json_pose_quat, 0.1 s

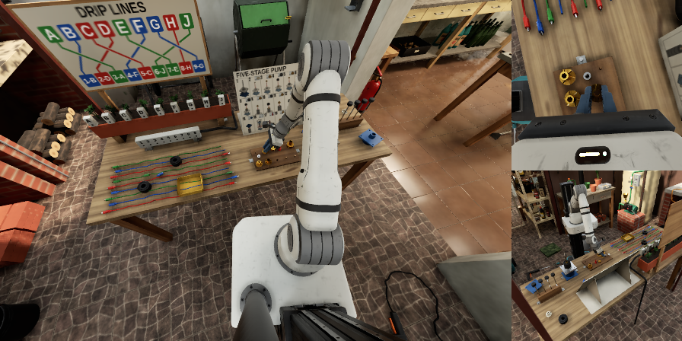R 570 62 59, -2 46 -89, 100 3 0, 17. Base. Camera -8 146 788, 52 -3 -85, -5 -100 0
{"arm": {"position": [0.570, 0.062, 0.059], "rotation": [0.169, -0.677, -0.698, -0.163], "gripper": 0.017}, "base": [0.000, 0.000, 0.000]}

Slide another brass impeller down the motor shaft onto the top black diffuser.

{"arm": {"position": [0.570, 0.062, 0.063], "rotation": [0.170, -0.677, -0.698, -0.162], "gripper": 0.014}}
